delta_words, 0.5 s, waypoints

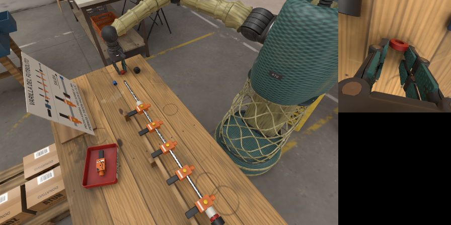R -336 707 897, 0 100 0, -86 0 -51, 30. Base. Camera 734, -4 79 61, 100 4 0

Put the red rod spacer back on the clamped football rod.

R right 4 up 48 near 16 tipaway 0 close 30 B500500500
